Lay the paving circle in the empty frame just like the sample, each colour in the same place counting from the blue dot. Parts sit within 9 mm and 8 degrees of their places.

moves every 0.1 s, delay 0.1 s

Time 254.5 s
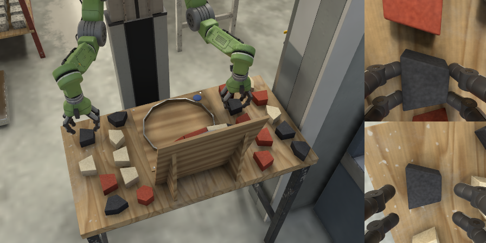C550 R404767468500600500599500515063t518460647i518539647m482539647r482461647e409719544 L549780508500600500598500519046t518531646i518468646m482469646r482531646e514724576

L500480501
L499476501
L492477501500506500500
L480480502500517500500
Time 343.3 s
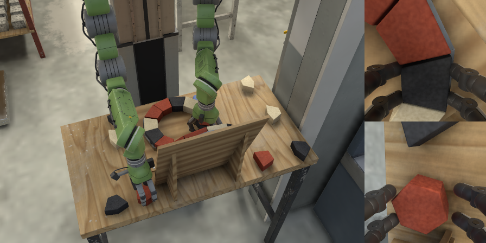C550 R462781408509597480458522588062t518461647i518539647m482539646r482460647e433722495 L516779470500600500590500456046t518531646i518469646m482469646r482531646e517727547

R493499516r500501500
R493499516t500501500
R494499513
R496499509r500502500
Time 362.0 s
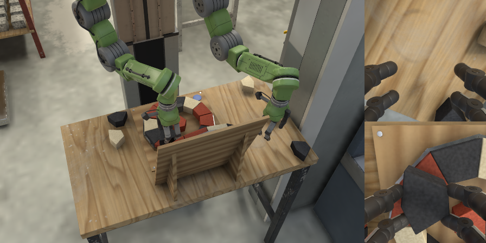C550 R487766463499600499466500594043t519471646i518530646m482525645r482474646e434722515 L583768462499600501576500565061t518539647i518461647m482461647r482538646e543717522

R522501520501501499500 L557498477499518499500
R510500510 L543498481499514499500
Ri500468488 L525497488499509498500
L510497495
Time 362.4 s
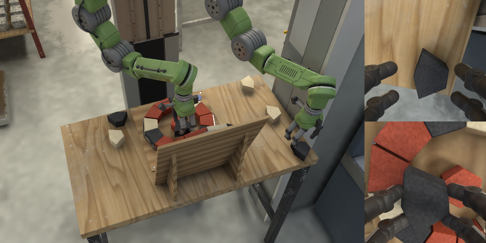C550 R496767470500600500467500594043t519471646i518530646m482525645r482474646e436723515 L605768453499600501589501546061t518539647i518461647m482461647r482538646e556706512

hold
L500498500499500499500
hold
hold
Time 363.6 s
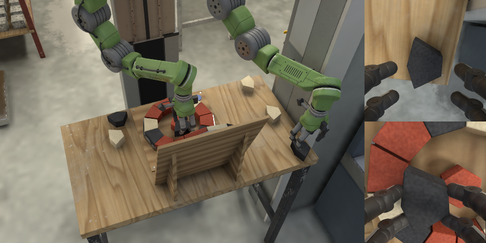C550 R496767470500600500467500594043t519471646i518530646m482525645r482474646e436723515 L606767452500600500590500544061t518539647i518461647m482461647r482538646e556706511

R500499500500502500500 L499504501
R500500500500504500500 L498510501
R500501500499505500500 L498515501
R501502500499506500500 L499518501
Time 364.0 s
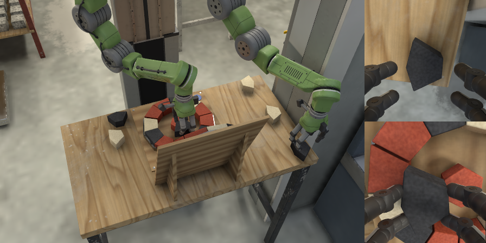C550 R496768469500600500470500596043t519471646i518530646m482525645r482474646e436723515 L606770452500600500590500544061t518539647i518461647m482461647r482538646e556706511

R501503500500505500500 L498518502
R500503500 L499516501
R499505500500501500500 L499511501
R498508501 L498507501
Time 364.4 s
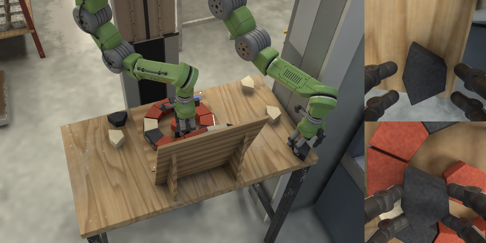C550 R497769469500600500476500597043t519471646i518530646m482525645r482474646e437724515 L606778452500600500590500544061t518539647i518461647m482461647r482538646e556706511

R498510501 L498503501
R499510501 L499500501
R499508500
R499505501
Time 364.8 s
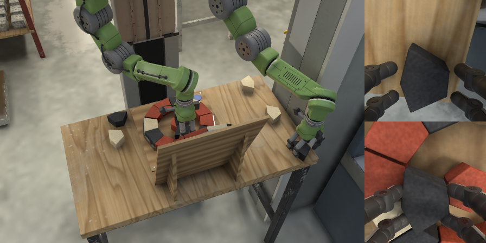C550 R497774469500600500476500597043t519471646i518530646m482525645r482474646e436725515 L606780452500600500590500544061t518539647i518461647m482461647r482538646e556706511

R499502501
hold
hold
Rt500522493i500469489m500478493
hold
hold
L498498501
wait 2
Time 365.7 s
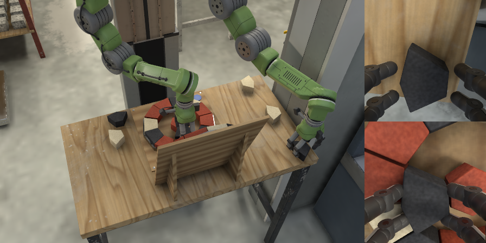C550 R497775469500600500476500597043t519471646i518530646m482525645r482474646e436725515 L606780452500600500590500544061t518539647i518461647m482462647r482538646e556706511

Rt500518494i500473491m500481494r500521493 Lt500498500i500502500m500502500r500498500
Rt500508498i500488497m500492498r500509498 Lt500495500i500505500m500505500r500495500
Rt500499500i500500501m500501500r500499500 Lt500495500
Rt500499500i500501500 Lt500495500i500505500m500505500r500495500
Rt500499500i500502500m500501500r500498500 Lt500495500i500505500m500505500r500495500
Rt500499500i500502500m500502500r500498500 L499499501t500495500i500505500m500505500r500495500
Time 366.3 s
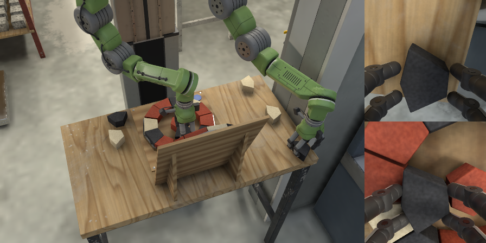C550 R497775469500600500476500597046t519469646i518531647m482527646r482473646e436725515 L606780452500600500590500544050t518533647i518467647m482467647r482533647e556706511

Rt500496500i500505500m500505500r500494500 Lt500498500i500505500m500505500r500495500
Rt500492500i500509500m500510501r500488501 Lt500501500i500501500m500501500r500495500
Ri500510500m500509501r500487501 Lt500493498i500510498m500510498r500491498
Rt499497500i500510500r500488501 Lt500484496i500521494m500521494r500480494
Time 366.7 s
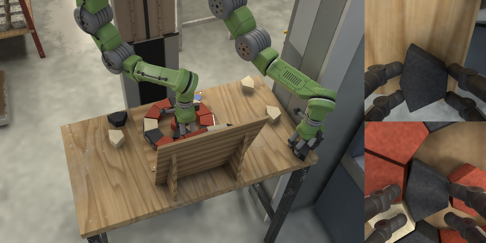C550 R497775469500600500476500597055t519463646i518535646m482533646r482467646e436725515 L606780452500600500590500544047t518532647i518468647m482469647r482530647e556706511

Ri500508500m500503500r500491500 L499498501t500477493i500532489m500531489r500470489
R499497500r500493500 L499492501i500531489
R498493500i500499500m500501500 L499485500t499478493i500531489m500525491r500477492
R496488498500502500500i500496500r500501500 L498479500
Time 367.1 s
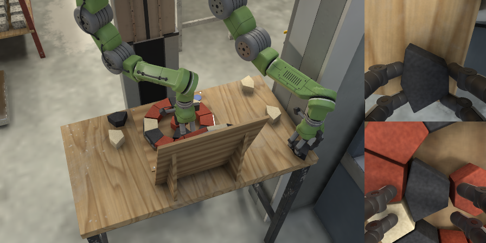C550 R497774469500600500476500597065t518462646i518543646m482537647r482457646e436725515 L606778452500600500590500544043t519530646i518470646m482474646r482525645e556707511

R491486495500505500500i500495500r500505500 L496475501500502500500
R479488486500514500500 L488477505500508500500
R467490476500523500500r500504500 L476481509500517500500
R458493469500530500500 L461488515500528500500
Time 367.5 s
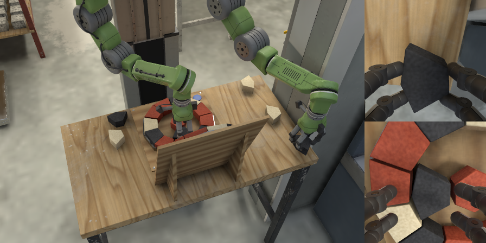C550 R491769464500600500490500600061t518462646i518539646m482537647r482460646e434724515 L603770453500600500593500537043t519530646i518470646m482474646r482525645e552710514

R453496465499534500500 L449490519500537500500
R450498463499536500500 L441494523501542500500
R450498463500536500500 L439495523501544500500
R450498462500536501500 L439497523501544500500
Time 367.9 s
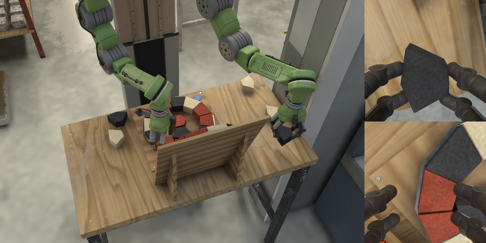C550 R471768449501600500539500592060t518462646i518539646m482537647r482462646e431724512 L582766461501600499599499484043t519530646i518470646m482474646r482525645e537719527

R451499462500536501500 L440498523501544501500
R454499465499534501500 L441499523501544501500
R458499468499531501500 L440499523501545501500
R470499478499523501500 L440499523501545500500
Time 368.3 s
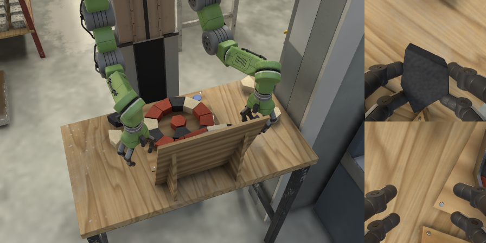C550 R451767434500600500579499561060t518462646i518539646m482537647r482462646e429724504 L557765471501600499569499428043t519530646i518470646m482474646r482525645e524722541

R483499488499513501500 L440500524501544500500
R493499496499505501500 L440501524501544501500
R498499499 L441501524501544501500
R500499500500500500500 L441501523500544501500
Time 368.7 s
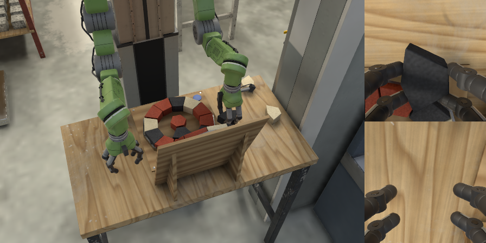C550 R445767429500600500589500546060t518462646i518538646m482537647r482462646e429724502 L532765481501600500512500401043t519530646i518470646m482474646r482525645e517722556

L441502523500544501500
R500500501 L444503522501542501500
L449502520501538501500
L463501515500528501500
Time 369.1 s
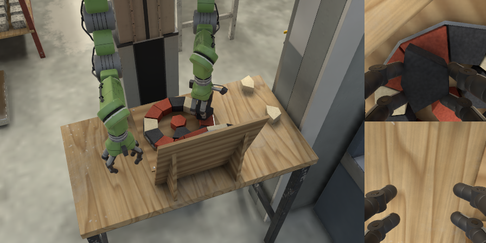C550 R445767429500600500589500546060t518462646i518538646m482537647r482462646e429724502 L508766490501600500452501412043t519530646i518470646m482474646r482525645e519721565

R500499501 L479501510500516501500
L491500505500507501500
hold
L499499501t499478492i501531488m501524491r501478492
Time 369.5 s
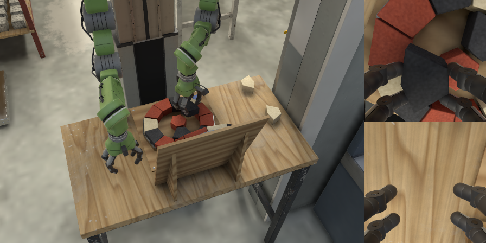C550 R445767429500600500589500546060t518462646i518538646m482537647r482462646e429724502 L500767493501600500435500424043t519530646i518470646m482474646r482525645e520720566

Li501531488m501524491r501478492
Lt499478493i501531489m501524492r501478493
Li501531489m501525491r501478493
L500500501
R501499502 L501500501
hold
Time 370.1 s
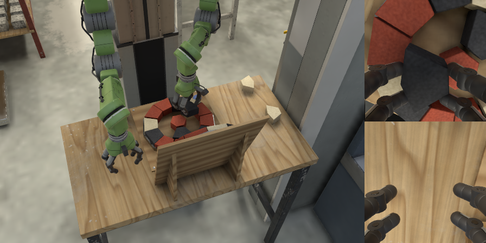C550 R445767429500600500589500547060t518462646i518538646m482537647r482462646e429724502 L500767493500600500435500424043t519530646i518470646m482474646r482525645e520721566

Li501531488m501524491r501478493
L500499501i501531488m501524491r501478493
Li501531488m501524491r501478493
L500499501501501499500i501531489m501524492r501478493
L499499501504503497500i501531489m501524492r501478493
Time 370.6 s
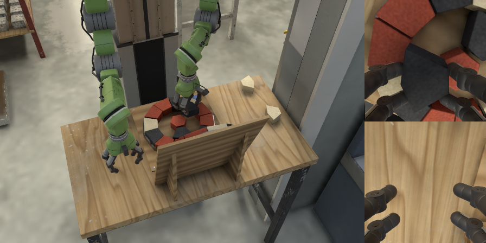C550 R445767429500600500589500547060t518462646i518538646m482537647r482462646e429724502 L500767493501600500434501425043t519530646i518470646m482474646r482525646e520720566

L499499501507505495500i501531488m501524491r501478492
L499498500508507494500i501531489m501525491r501478493
L498498500508507494500i501531489m501524491r501478493
L498500500506505495500i501531488m501524491r501478492
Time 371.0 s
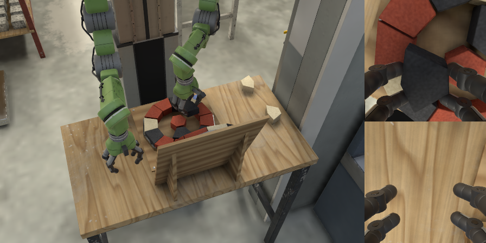C550 R445767429500600500589500547060t518462646i518538646m482537647r482462646e429724502 L500767493509599511429514431043t519530646i518470646m482474646r482525646e518717559

L499501501504503496500i501531488m502524491r502478492
L500501501i502531488m502524491r502478492
L500502501i502531488m502524491r502478492e500498500
L501505501i502531489m502524492r502478493e500500501
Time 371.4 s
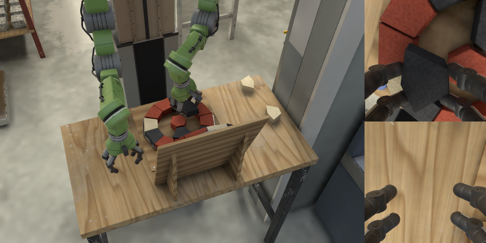C550 R445767429500600500589500547060t518462646i518538646m482537647r482462646e429723502 L500768493513598514428519434043t519530646i518470646m482474646r482525646e517716556

L500507501i502531489m502524492r502479493e500502500
L498504499i502531488m502524491r502479492
L497501498500499500500i502531488m502524491r502478492
L497500498i502531488m502524491r502478492
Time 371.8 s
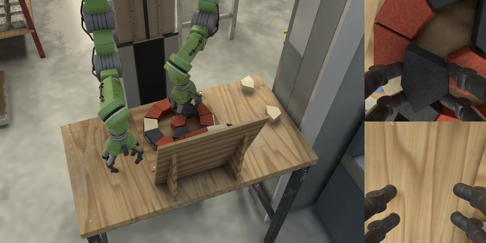C550 R445767429500600500589500546060t518462646i518538646m482537647r482462646e429724502 L499770493513598515428519434043t519530646i518470646m482474646r482525646e517717556

L498500499499499501500i502531489m502524492r502479493
L500499501496499503500i502530489m502524492r502479493
L502499503494499505500i502531489m502524492r502479493
L503501505492500506500i502531488m502524491r502479492
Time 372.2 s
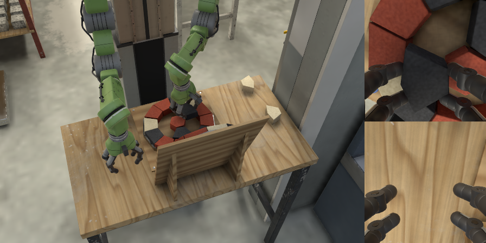C550 R445767429500600500589500547060t518462646i518538646m482537647r482462646e429724502 L499771492509599510428513432043t519530646i518470646m482474646r482525646e518718559

L504503505492500507500i502531488m502524491r502479492
L503506505493500506500i502531489m502524492r502479493
L502507503495500504500i502531489m502524492r502479493
L500507502i502531488m502524491r502479493
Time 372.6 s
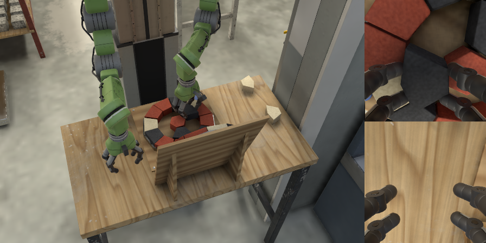C550 R445767429500600500589500546060t518462646i518538646m482537647r482462646e429724502 L500773493500600500427500431043t519530646i518470646m482474646r482525646e520721567

L500505501i502531488m502524491r502479493
L500502501i502531489m502524492r502479493
L500500501i502531489m502524492r502479493
Li502531489m502524492r502479493
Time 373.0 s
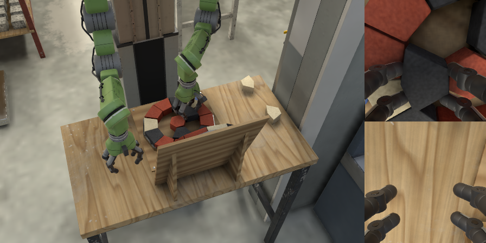C550 R445767429500600500589500547060t518462646i518538646m482537647r482462646e429724502 L500775493500600500427500431043t519530646i518470646m482474646r482525646e520721567

L500499501i502530489m502524491r502479493
Li502530489m502524491r502479493
Li502530489m502524491r502479493
L500500501t499487496i501519494m501515495r501487496
Lt500498500i500503500m500503500r500498500
Lt500501500i500499500m500499500r500501500
Lt500501500i500498500m500498500r500501500
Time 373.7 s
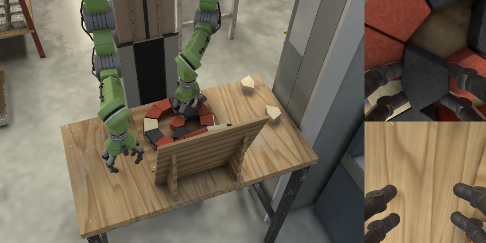C550 R445767429500600500589500547060t518462646i518538646m482537647r482462646e429724502 L500775493500600500427500431045t519531647i518470646m482474646r482526646e520721567

Lt500501500i500498500m500498500r500501500
Lt500502500i500497500m500497500r500502500
Lt500507500i500492500m500491500r500510500
Li500490500m500491500r500510500
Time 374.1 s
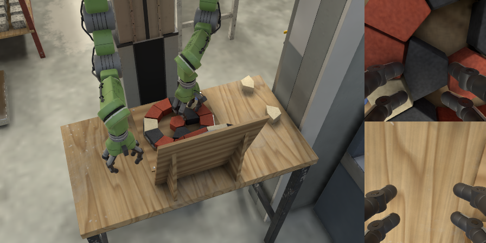C550 R445767429500600500589500547060t518462646i518538646m482537647r482462646e429724502 L500775493500600500427500431049t519533647i518468646m482471646r482528646e520721567

Lt499505500i500491500m500492500
Lt499501500i500493500r500504500
Li500498501r500503501
Li500501501r500503501
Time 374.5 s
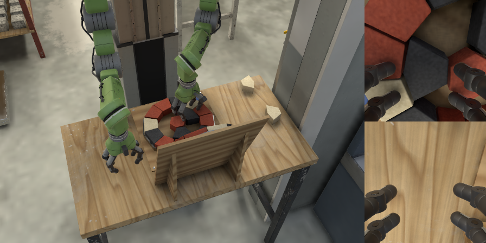C550 R445767429500600500589500547060t518462646i518538646m482537647r482462646e429724502 L500775493500600500427500431064t518538647i518458646m482463646r482536646e520721567

L500498501i500503501r500503501
L500494501i500503500
L501490501500499500500i500503500r500501500
L505487501500495500500
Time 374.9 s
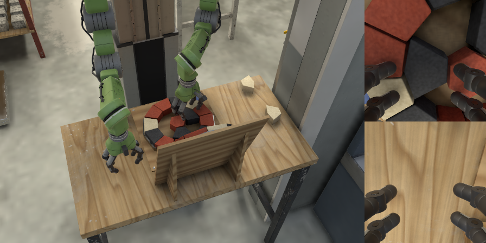C550 R445767429500600500589500547060t518462646i518538646m482537647r482462646e429724502 L500773493500600500428500431061t518538647i518461647m482462646r482539647e520721567

L513488502500487500500r500499500
L527489503500475500500
L540492504500463500500
L549496504500455500500
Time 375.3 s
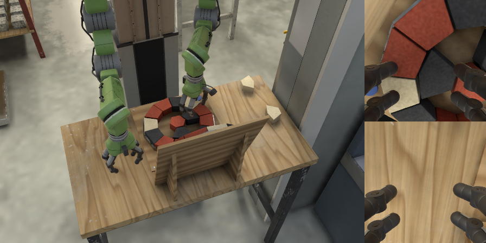C550 R445767429500600500589500547060t518462646i518538646m482537647r482462646e429724502 L511768494500600500455500411060t518538647i518462647m482462646r482538647e519720570

L552498505500452500500
L553499505500451499500
L553499504501451499500
L553499504501450499500
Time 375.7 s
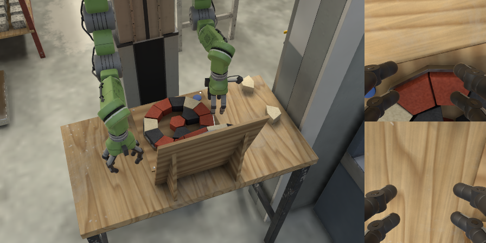C550 R445767429500600500589500546060t518462646i518538646m482537647r482462646e429724502 L533768496499600500524500403060t518538647i518462647m482462646r482538647e514721569

L553499505501450499500
L553500505500450499500
L554500505500450499500
L554499505501450499500
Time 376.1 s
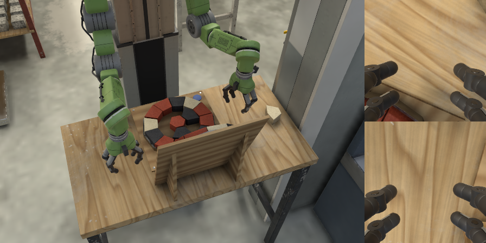C550 R445767429500600500589500546060t518462646i518538646m482537647r482462646e429724502 L555768497499600499583501444060t518538647i518462647m482462646r482538647e515723560

L552499504501452499500
L549499504501455499500
L540499503500463499500
L525499503500476499500
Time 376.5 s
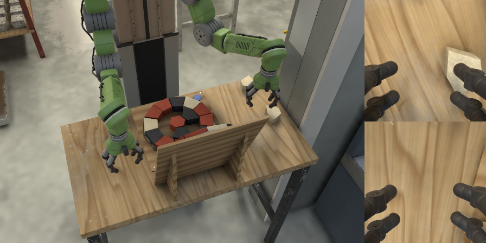C550 R445767429500600500589500546060t518462646i518538646m482537647r482462646e429724502 L576768499499600500600501506060t518538647i518462647m482462646r482538647e523724551

L512499502501488499500
hold
hold
hold
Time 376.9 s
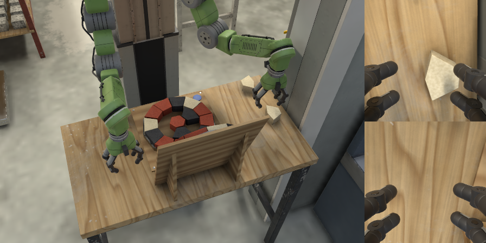C550 R445767429500600500589500547060t518462646i518538646m482537647r482462646e429724502 L579767499499600500599501517060t518538647i518462647m482462646r482538647e525724550

L500499501
B498500500
B488500500
B474500500
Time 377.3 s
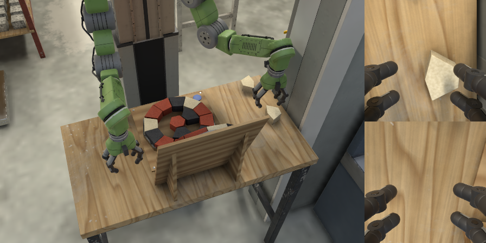C550 R445768430500600500589500547060t518462646i518538646m482537647r482462646e428724504 L579768500499600501599501516060t518538647i518462647m482462646r482538647e524724552

L498498504499500499500 B459500500
B448500500
B442500500
B442500499
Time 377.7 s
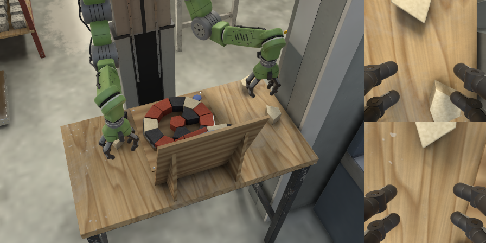C550 R438767450500600500589500546060t518462646i518538646m482537647r482462646e422724524 L572767520500600500599500516060t518538647i518462647m482462646r482538647e517724571

B446499499
B455499500
B468500500
B484500500
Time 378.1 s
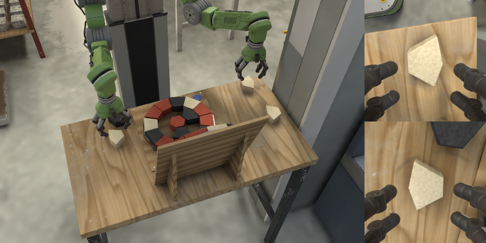C550 R431767470500600499589500546060t518462646i518538646m482537647r482462646e415724541 L565767539500600500599500516060t518538647i518462647m482462646r482538647e511724589

hold
hold
hold
hold
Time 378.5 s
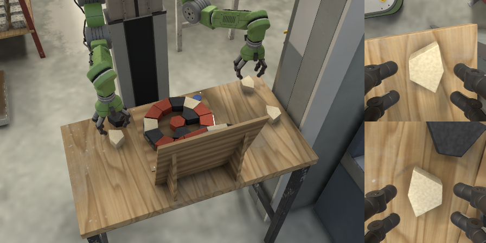C550 R431768468500600500589500546060t518462646i518538646m482537647r482462646e415724542 L565768538500600500599500516060t518538647i518462647m482462646r482538647e511724590

hold
hold
hold
hold
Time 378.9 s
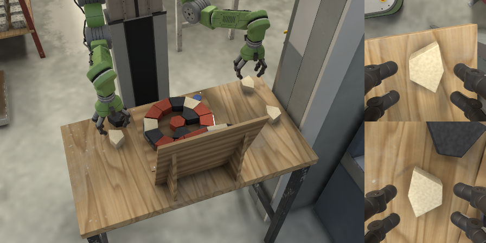C550 R430767470500600500589500546060t518462646i518538646m482537647r482462646e415724542 L565767540500600500599500516060t518538647i518462647m482462646r482538647e510724590

hold
hold
R501505499
R503511498
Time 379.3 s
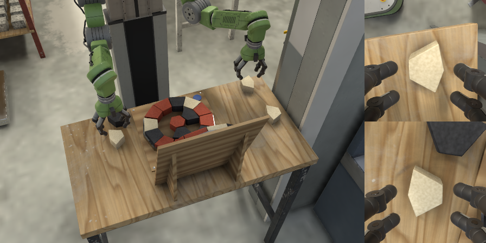C550 R431768469500600500589500546060t518462646i518538646m482537647r482462646e415724542 L565767539500600500599500516060t518538647i518462647m482462646r482538647e510724590

R503517497
R503519496
R502519498
R500516499
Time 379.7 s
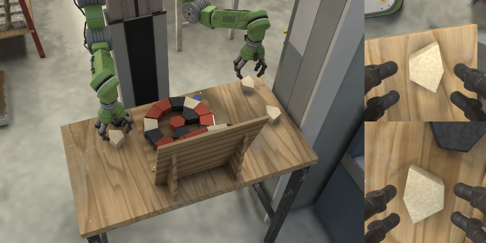C550 R432776467500600500589500546060t518462646i518538646m482537647r482462646e415725541 L565767539500600500599500516060t518538647i518462647m482462646r482538647e510724590

R500511501
R499506501
R499503501
hold
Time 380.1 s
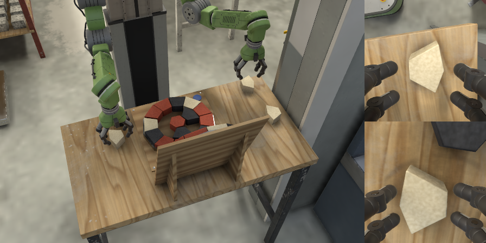C550 R432780467500600500589500546060t518462646i518538646m482537647r482462646e415726542 L565767539500600500599500516060t518538647i518462647m482462646r482538647e510724590

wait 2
Rt500505500i500495500m500495500r500505500
hold
Rt500505500i500495500m500495500r500505500
Rt500505500i500495500m500495500r500505500
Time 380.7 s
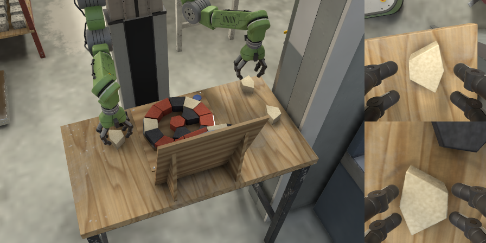C550 R432780467500600500589500546053t518466646i518535646m482534647r482465646e415726542 L565767539500600500599500516060t518538647i518462647m482462646r482538647e510724590

Ri500495500m500495500r500505500
Rt500505500i500495500m500495500r500505500
Rt500499500i500501500m500500499r500501500
Rt500508499i500489498m500489498r500511498
Rt500516496i500477494m500477494r500522494
Rt500522493i500469489m500469489r500530489
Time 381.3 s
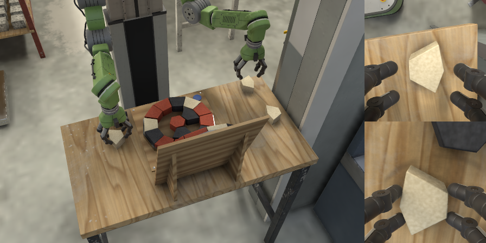C550 R432780467500600500589500546045t518470647i518531646m482530646r482470646e415726542 L565767539500600500599500516060t518538647i518462647m482462646r482538647e510724590

R500495501
R500488501t500521493i500470489m500474491r500525491
R500481501i500469489m500477492
R500478501
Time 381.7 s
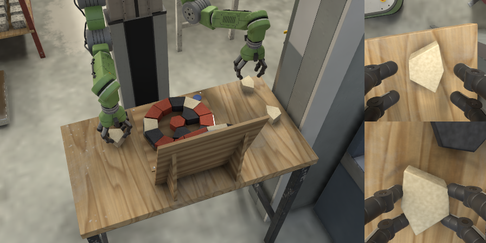C550 R432777467500600500589500546043t518471646i518530646m482525645r482474645e415725542 L565767539500600500599500516060t518538647i518462647m482462646r482538647e510724590

R508477502500498500500
R521479503500495500500
R538483504500492500500
R554488505500489500500
